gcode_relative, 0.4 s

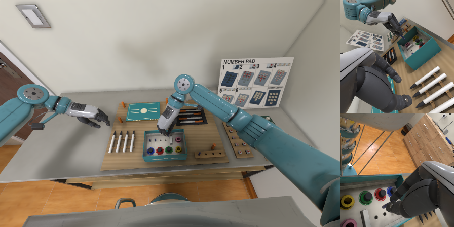R 390 -10 934, -1 -1 -100, -64 77 0, 0, tips 15 38 125, 16 55 126, 7 44 64. L 436 275 953, 2 -20 -98, -7 98 -20, 17, tips 15 -25 125, 15 -70 125, 6 -43 74. Base. Camera 132 -5 1392, 62 -4 -78, -6 -100 0

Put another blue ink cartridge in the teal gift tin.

T1 G91 G1 X11.3 Y30.3 Z-40.9 A0.0 B0.0 C0.0 S0.2
T2 G91 G1 X0.0 Y0.0 Z0.0 A0.0 B0.0 C0.0 S16.9
